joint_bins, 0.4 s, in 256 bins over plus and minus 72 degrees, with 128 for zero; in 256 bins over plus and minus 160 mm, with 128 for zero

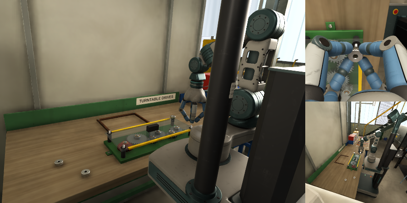R joints 94 -97 -10 139 0 51 -132, 282 -153 104, 0 0 -100, -70 71 0, 21, tips 0 -21 155, 20 0 155, 0 19 155, -21 0 155. Torso joints 584. Base. Camera -290 505 443, 77 -56 -30, -57 -82 6

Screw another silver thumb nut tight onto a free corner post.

140 119 140 122 128 123 76 11 128 128 128 128 128 128 128 128 128 128 128 128 127 128 128 128
